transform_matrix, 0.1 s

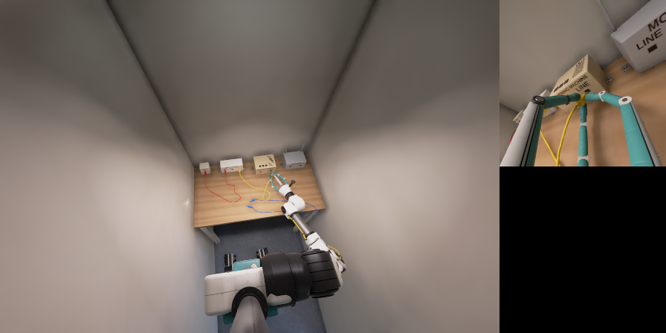R 635 -257 53, 91 33 -25, -13 -35 -93, 10, tips 0 -11 199, 10 7 198, -9 7 199. Base. Camera 39 -18 1226, 50 -7 -86, -14 -99 0
matrix: 0.390 -0.133 0.911 0.635 -0.879 -0.350 0.325 -0.257 0.275 -0.927 -0.253 0.053; gripper: 0.010; thumb: 0.000 -0.011 0.199; index: 0.010 0.007 0.198; middle: -0.009 0.007 0.199
base: 0.000 0.000 0.000

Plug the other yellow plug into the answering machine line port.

matrix: 0.382 -0.137 0.914 0.646 -0.882 -0.348 0.316 -0.256 0.275 -0.927 -0.254 0.050; gripper: 0.000; thumb: -0.001 0.002 0.195; index: 0.002 0.004 0.195; middle: 0.009 -0.009 0.189
